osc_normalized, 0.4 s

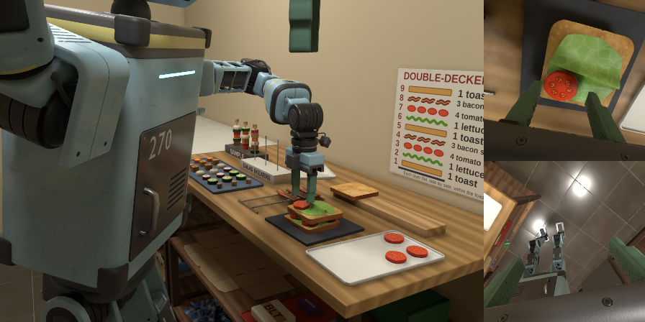R 359 -240 467, 0 0 -100, 0 -100 0, 110. L 314 335 87, 0 -1 -100, 65 -76 1, 57. Base. Camera 403 -729 457, -23 94 -25, 97 23 0

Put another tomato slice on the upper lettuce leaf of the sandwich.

[0.000, 0.000, 0.000, 0.000, 0.000, 0.000, -1.00, 0.419, -0.297, 0.022, 0.000, 0.010, 0.099, -0.04, 0.000, 0.000, 0.000]
